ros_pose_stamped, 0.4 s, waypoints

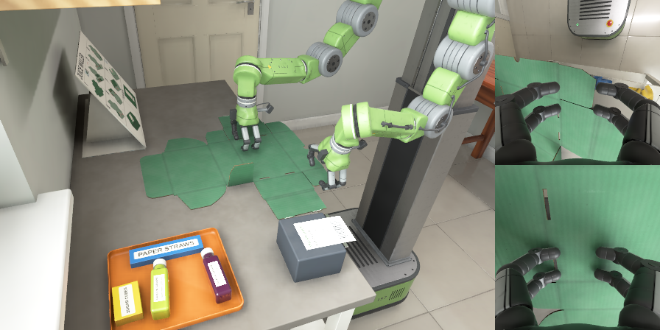R 549 -66 861, 1 0 -100, -3 100 0, 47, tips 19 -30 131, 18 32 131, -18 32 131, -18 -33 131. L 395 175 885, -1 -41 -91, -5 91 -41, 48, tips 19 32 130, 18 -32 131, -18 -32 131, -18 32 131. Base. Camera 875 870 1506, -27 -76 -59, -95 32 3
right_pose: {position: {x: 0.5488, y: -0.0663, z: 0.8611}, orientation: {x: -0.015, y: 1.000, z: 0.001, w: 0.005}}
right_gripper: {position: 0.0468}
right_thumb: {thumb_x: 0.0187, thumb_y: -0.0304, thumb_z: 0.1311}
right_index: {index_x: 0.0184, index_y: 0.0324, index_z: 0.1306}
right_middle: {middle_x: -0.0184, middle_y: 0.0324, middle_z: 0.1309}
right_ring: {ring_x: -0.0184, ring_y: -0.0332, ring_z: 0.1308}
left_pose: {position: {x: 0.3948, y: 0.1750, z: 0.8850}, orientation: {x: 0.022, y: -0.978, z: 0.208, w: 0.012}}
left_gripper: {position: 0.0480}
left_thumb: {thumb_x: 0.0189, thumb_y: 0.0322, thumb_z: 0.1305}
left_index: {index_x: 0.0184, index_y: -0.0318, index_z: 0.1307}
left_middle: {middle_x: -0.0184, middle_y: -0.0321, middle_z: 0.1307}
left_ring: {ring_x: -0.0184, ring_y: 0.0319, ring_z: 0.1309}
base: {forward: 0.0000, left: 0.0000, turn_left: 0.000}

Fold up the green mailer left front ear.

right_pose: {position: {x: 0.5454, y: -0.0677, z: 0.8476}, orientation: {x: -0.013, y: 1.000, z: 0.001, w: -0.002}}
right_gripper: {position: 0.0521}
right_thumb: {thumb_x: 0.0177, thumb_y: -0.0314, thumb_z: 0.1320}
right_index: {index_x: 0.0184, index_y: 0.0364, index_z: 0.1327}
right_middle: {middle_x: -0.0184, middle_y: 0.0312, middle_z: 0.1317}
right_ring: {ring_x: -0.0184, ring_y: -0.0322, ring_z: 0.1328}
left_pose: {position: {x: 0.3960, y: 0.1631, z: 0.8520}, orientation: {x: 0.022, y: -0.978, z: 0.207, w: 0.018}}
left_gripper: {position: 0.0482}
left_thumb: {thumb_x: 0.0189, thumb_y: 0.0322, thumb_z: 0.1304}
left_index: {index_x: 0.0184, index_y: -0.0324, index_z: 0.1312}
left_middle: {middle_x: -0.0184, middle_y: -0.0327, middle_z: 0.1306}
left_ring: {ring_x: -0.0184, ring_y: 0.0323, ring_z: 0.1312}
base: {forward: 0.0000, left: -0.0001, turn_left: -0.001}
